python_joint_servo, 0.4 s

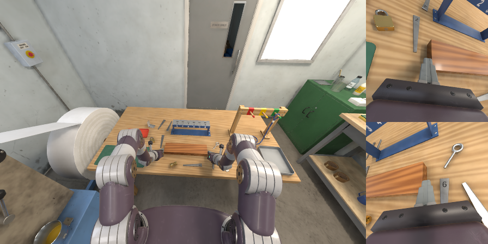R joints 8 49 49 77 153 46 22, 555 -181 884, 74 23 -64, 9 -96 -25, 0. L joints 10 54 39 82 147 46 23, 564 185 885, 72 -27 -64, -14 -96 26, 0. Torso joints 821. Base. Camera 27 3 1703, 73 3 -69, 4 -100 0
right.servo_j([0.132, 0.853, 0.848, 1.350, 2.670, 0.803, 0.385])
right.gripper.move(0.000)
left.servo_j([0.167, 0.948, 0.676, 1.425, 2.571, 0.806, 0.400])
left.gripper.move(0.000)
torso.move(0.821)
base.move(0.000, 0.000, 0.000)

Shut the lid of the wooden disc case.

right.servo_j([0.158, 0.835, 0.852, 1.370, 2.633, 0.807, 0.394])
left.servo_j([0.193, 0.934, 0.677, 1.442, 2.533, 0.811, 0.409])
